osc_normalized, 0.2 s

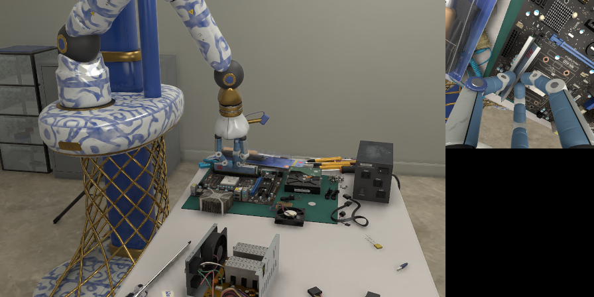R 55 419 45, -17 1 -98, 98 -5 -17, 8, tips 0 -16 146, 9 5 147, -10 5 147. Camera 1198 653 497, -92 -21 -33, -22 98 -1

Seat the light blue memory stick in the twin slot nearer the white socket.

[0.000, 0.000, 0.000, 0.000, 0.000, 0.000, 0.98, 0.000, 0.000, 0.000, -0.016, -0.009, 0.003, 0.021, -0.013, 0.001]
